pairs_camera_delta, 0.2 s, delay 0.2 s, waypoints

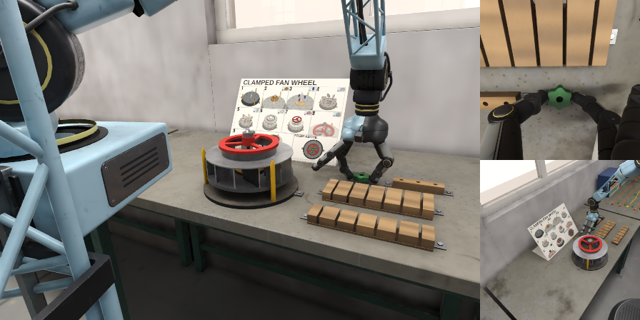R 348 40 895, 6 93 35, -84 -14 52, 44, tips 0 -35 176, 30 125 157, 0 32 178, -30 126 156. Base. Camera 400, -6 -93 -35

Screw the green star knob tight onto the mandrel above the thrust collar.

position x=+0 y=+0 z=+0 grip=-17 thumb thumb_x=+0 thumb_y=+15 thumb_z=-4 index index_x=+0 index_y=-12 index_z=+10 middle middle_x=+0 middle_y=-23 middle_z=-8 ring ring_x=+0 ring_y=-15 ring_z=+12 | base forward=+0 left=+0 turn_left=+0.0
